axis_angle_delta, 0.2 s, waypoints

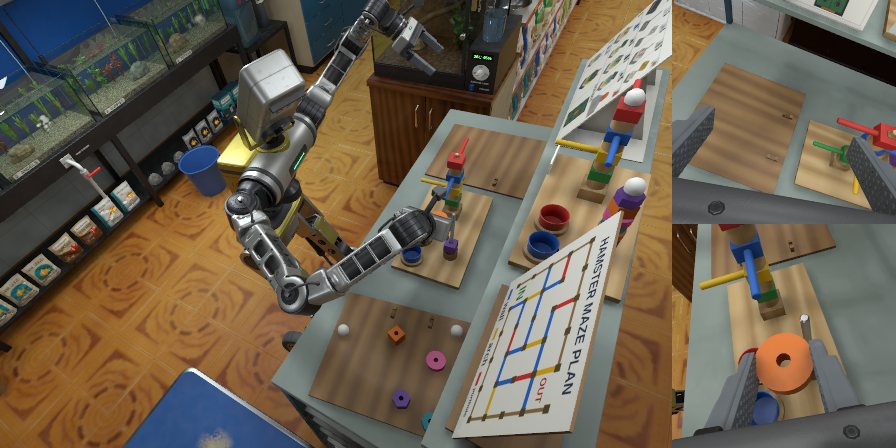R 536 -103 223, 15 75 -65, 98 -20 0, 42. L 434 319 407, 77 0 -64, 1 -100 0, 110. Base. Camera 647 -769 1010, -34 57 -75, 92 35 -16

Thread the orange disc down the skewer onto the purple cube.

right position: 0.3 0.8 0.4; rotation: 0.14 -0.13 0.98 0.8; gripper: 3.2
left position: 0.0 -0.1 0.0
base: 0.0 0.0 0.0
